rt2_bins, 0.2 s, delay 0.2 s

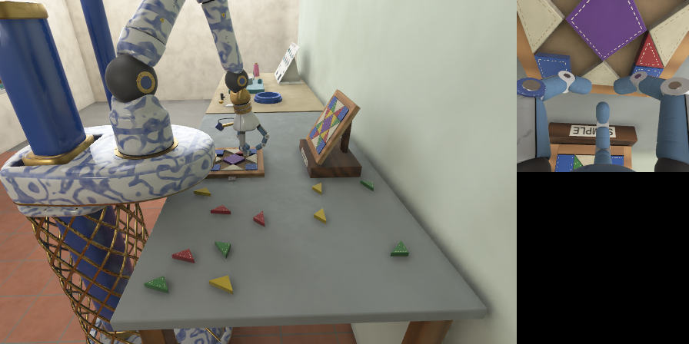R 333 226 47, 16 3 -99, 38 92 9, 30, tips 0 -23 132, 20 11 132, -20 11 132. Base. Camera 346 -689 470, 1 87 -49, 100 -2 -1

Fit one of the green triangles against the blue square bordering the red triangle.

0 143 92 128 131 131 115 200 128 128 128 128 128 128 128 128 128 128 128 128
